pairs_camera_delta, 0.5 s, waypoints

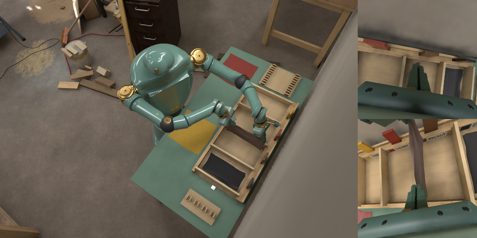R 333 29 1554, 58 46 67, -47 86 -19, 2. L 498 117 1491, 32 73 61, -63 64 -43, 2. Base. Camera 2396, -9 -45 -89

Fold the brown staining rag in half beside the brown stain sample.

R: position x=+5 y=+4 z=+19 rotation rx=+0.3 ry=+0.3 rz=-0.2 grip=+1 | L: position x=+5 y=+5 z=+19 rotation rx=-0.1 ry=+0.0 rz=+0.0 grip=-2 | base forward=+0 left=+0 turn_left=+0.0
